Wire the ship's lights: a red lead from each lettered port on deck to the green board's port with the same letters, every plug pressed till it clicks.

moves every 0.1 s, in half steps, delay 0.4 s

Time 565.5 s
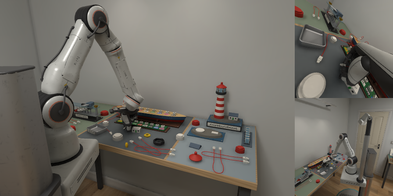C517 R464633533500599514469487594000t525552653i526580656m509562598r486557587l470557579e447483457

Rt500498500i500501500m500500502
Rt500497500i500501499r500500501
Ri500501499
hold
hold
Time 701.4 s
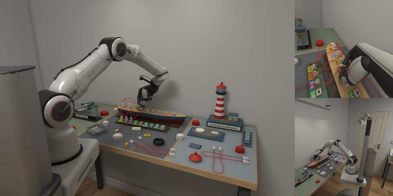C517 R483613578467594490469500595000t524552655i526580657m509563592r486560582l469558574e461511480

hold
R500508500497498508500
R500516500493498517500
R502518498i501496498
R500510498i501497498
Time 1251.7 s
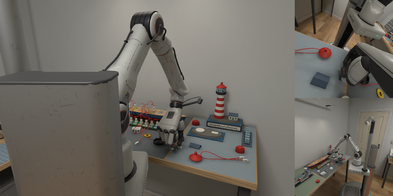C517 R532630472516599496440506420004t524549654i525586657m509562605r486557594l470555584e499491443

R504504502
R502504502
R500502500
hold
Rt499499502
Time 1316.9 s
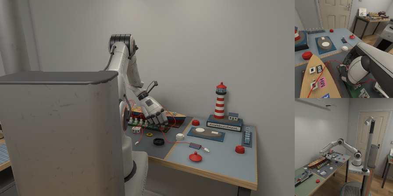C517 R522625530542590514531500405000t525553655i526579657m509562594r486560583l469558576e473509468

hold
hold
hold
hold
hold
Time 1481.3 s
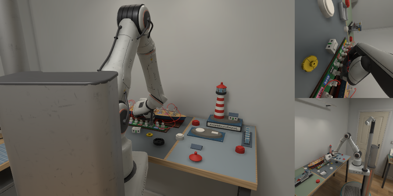C517 R496622543528572563410498543000t521555654i526580658m509562592r486558582l469558574e488485442

R498522496
hold
R498524496
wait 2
R500512498t506516493i504482489m500500501r500501501l500500501
R500502498t505508497i502491494m500498507r500498503l501499502
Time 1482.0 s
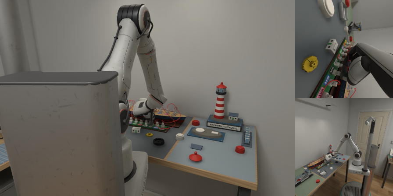C517 R495623543528572563410498543000t521555653i526580658m509564589r486560580l469559572e488485442

R500500498t504498500i500501497m500497511r500498507l501497508
Rt503495501i500505499m500499513r500497512l501497510
Rt502494501i499505500
R500498498t501494501i499504501r500500506l500500504
R500494498i499503500m500500502r500500502
R500494498i500501500
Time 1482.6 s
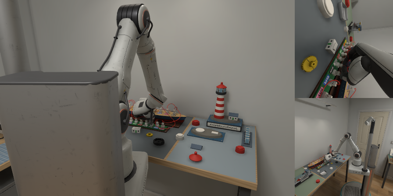C517 R495622543529573563410499543000t522554654i526580657m509561596r486558584l469557576e488485441

R500492496i500499500l501500501
R497490490
R495484482t500501500
R490480477
R488480475t499502500
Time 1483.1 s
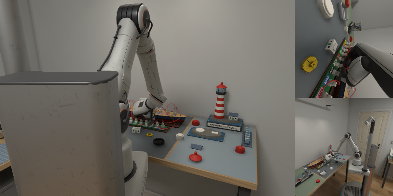C517 R495622543529572563410498543005t525548655i525586657m509561605r486557594l469556584e487485441

R490480475
R492484479t500501500
R493488483
hold
hold
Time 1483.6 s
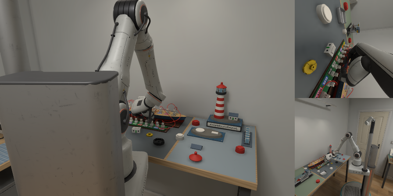C517 R493618539529572563410498543004t525548655i525585657m509561605r486557594l470556585e485481436

R500498498i500499500
R500498498
Rt500497500i500502499
R500500500t500491500i499509499
R498498502t499485502i498516499
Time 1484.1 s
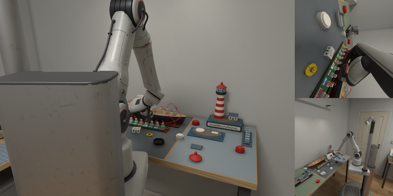C517 R492616535529572563410498543003t524549655i525585657m509561605r486557594l470556585e484479432

R496498504t498484504i497518504
R494498504t495488507i497512508
R494498502
R496498502i499501504
R496498500t499499501i500499501
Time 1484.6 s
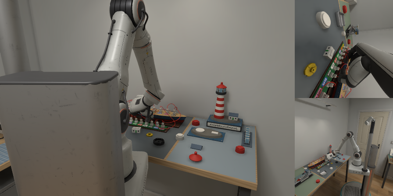C517 R492615536529572563410498543017t524540655i524594656m509561605r486557594l470556585e484479433

R496498500t500499501
Rt502499501
R498498500
hold
R498500498
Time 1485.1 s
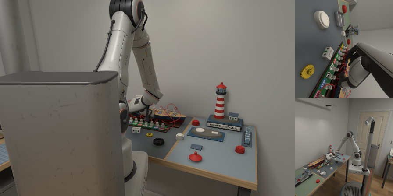C517 R490615537529572563410498543035t519528662i521606665m509561605r486557594l470556585e483479433

hold
hold
hold
R500490498t500496507i500506510
R500482496t500494512i500503512
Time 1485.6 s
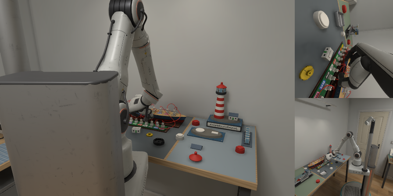C517 R490616537529572563410498543035t521527663i521606665m509561605r486557594l470556585e483479433

R500474494t499496510
R498466494t500499505i500502504
R491450489t503499502
R485438483502502500500t503498501
R482432479502502498500
R482432479500502498500t498499500
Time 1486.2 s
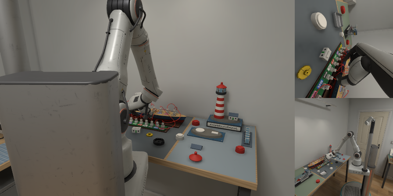C517 R489611537529572563410498543043t521521675i521610677m509561605r486557594l470556585e482478431

R484432481500502498500
R483432481
R483430481500502498500
R485436483
R491462489
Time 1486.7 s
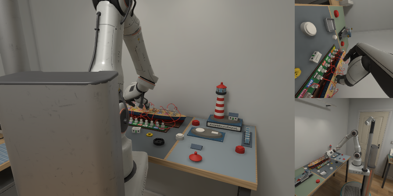C517 R485594532530571563410499544047t522520677i521613678m509561605r486557594l470556585e475471415

R498488496500500500500
hold
hold
hold
hold
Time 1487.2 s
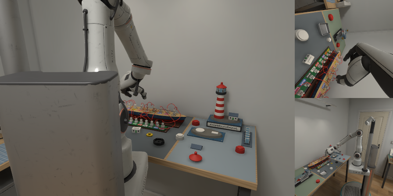C517 R481580529532571563411500545047t521520677i521613678m509561605r486557594l470556585e469468398

hold
hold
hold
hold
hold
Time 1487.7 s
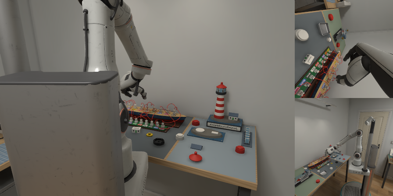C517 R482580529532571563411500545047t521520677i521613678m509561605r486557594l470556585e469468398

hold
hold
hold
hold
hold
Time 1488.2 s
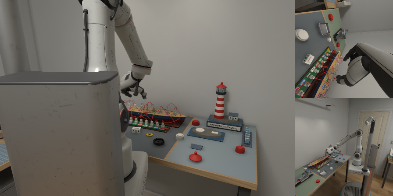C517 R482580529532571563411500545047t521520677i521613678m509561605r486557594l470556585e469468398

done
